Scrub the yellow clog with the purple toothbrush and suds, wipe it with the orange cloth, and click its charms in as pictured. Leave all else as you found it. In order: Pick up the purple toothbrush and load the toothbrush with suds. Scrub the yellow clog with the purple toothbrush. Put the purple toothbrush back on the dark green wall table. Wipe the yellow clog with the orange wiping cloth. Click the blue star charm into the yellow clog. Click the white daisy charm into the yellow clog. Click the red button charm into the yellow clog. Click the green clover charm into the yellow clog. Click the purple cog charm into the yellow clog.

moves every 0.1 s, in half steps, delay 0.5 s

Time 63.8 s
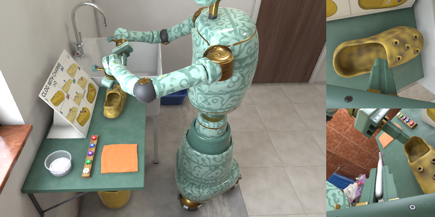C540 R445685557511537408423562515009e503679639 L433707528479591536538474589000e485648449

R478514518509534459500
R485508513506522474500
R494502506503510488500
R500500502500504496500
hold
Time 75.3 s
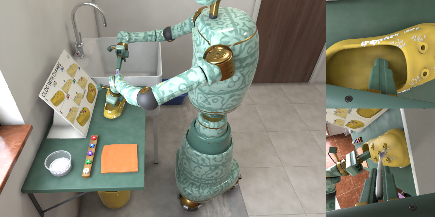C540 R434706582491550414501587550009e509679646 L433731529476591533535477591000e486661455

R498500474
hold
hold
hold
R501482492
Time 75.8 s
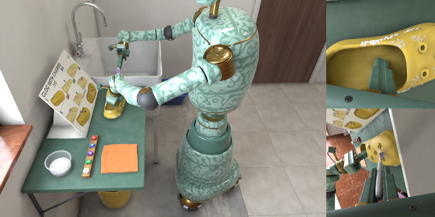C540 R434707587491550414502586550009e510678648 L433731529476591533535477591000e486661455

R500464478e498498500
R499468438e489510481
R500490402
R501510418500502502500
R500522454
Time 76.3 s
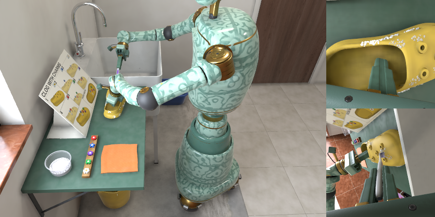C540 R434707586491550414502586551009e510678647 L433731529476591533535477591000e486660455

R499518466
R499510466
R499510488
R500514524
R500514546504500498500
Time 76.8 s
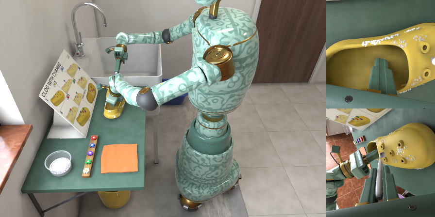C540 R434704568490551415501586551009e507681641 L433731529476591533535477591000e486661455

R500510546
R499506512
R498500478
R499500458
R499502460
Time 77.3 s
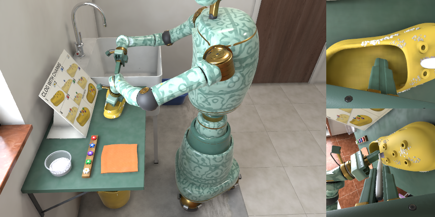C540 R434705567490549413501587549009e507683640 L433731529476591533535477591000e486661455

R499508490
R500512524
R500512546
R500510544
R499504512
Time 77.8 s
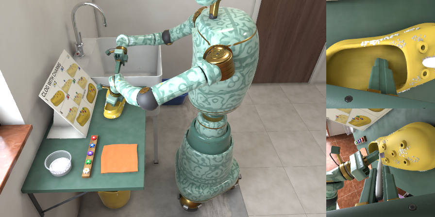C540 R434704565490550414501586551009e506682640 L433731529476591533535477591000e486661455

R498500478
R497500458
R499502458
R499508490
R500512524
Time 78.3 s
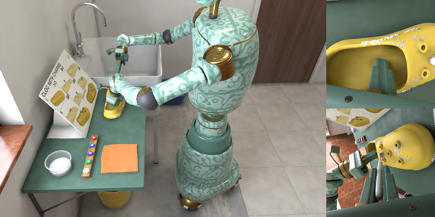C540 R434705571490549414501587550009e508682642 L433731529476591533535477591000e486661454

R500512546
R500510544
R499504512e500498502
R497500482e493504487
R498500476
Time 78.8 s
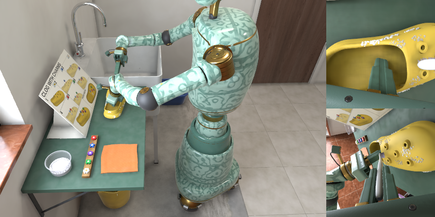C540 R434704565490549413501587549009e506682639 L433731529476591533535477591000e486661455

hold
hold
R500506498
R500504498 L500504502
R500494498 L500494502
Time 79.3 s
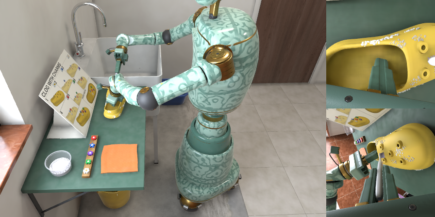C540 R434704568490551414501586551009e507682641 L433731529476591533535477591000e486661455

R502480498502496502500 L500478502
R509462493499486514500 L500450500
R519454485494476530500 L504428500
R528456478490464547500 L508418499502504498500e494450479
R534466473487454557500 L516414499504508498510
R536470471485450563500 L530416496508516497508
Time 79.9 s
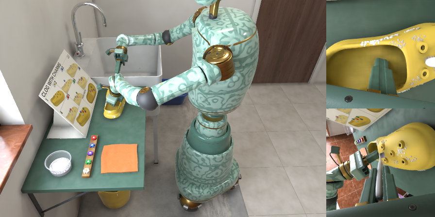C540 R434704567490551415502586551009e507682641 L433731529476592533535477591000e486660454

R539470469485450563500 L545422494511524493513
R541470469483452565500 L557426492513530491500
R539472469479452565500 L561428495515532491507
R539472469477454564500 L563430493517534491500
R539472469477454564500 L565430491517534491506
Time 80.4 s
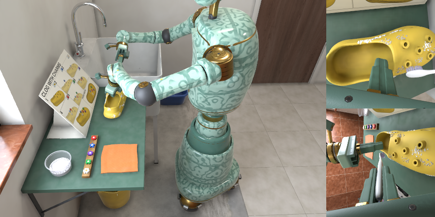C540 R439694563498544410461582541009e506681642 L434713529477591535537475589000e485650450

R541472469473456564500 L565430491517534491500
R541472469469458564500 L565430491517534491507
R538472471469460564500 L565428491517534491500e516482477
R539472469467460564500e484502471 L565430491517534489504e511480483
R541472469465460563500e484504469 L562438497515534491500
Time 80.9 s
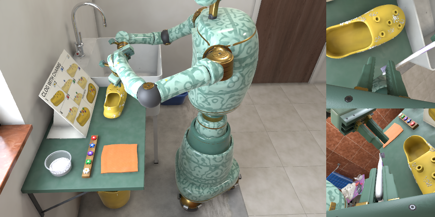C540 R450686555517531407411545499009e504681639 L448693527494586550557462573020e490644438

R541474469461462563500 L558456503513528491500
R539472469459464561500 L541486515508518495500e498518504
R536474471459466557500 L526516524504508496496
R528480476468474544500 L516528527502502498500
R519486485480484528500 L512528525
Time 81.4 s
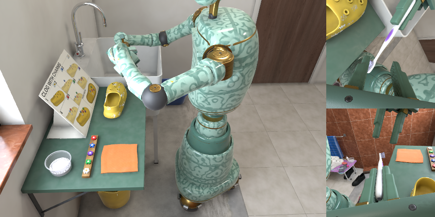C540 R460679546537521410411482459009e500681633 L465674525517577561572448546037e494640431

R513492493489492515500 L511520519
L507512513500500500467
hold
R500500500
hold
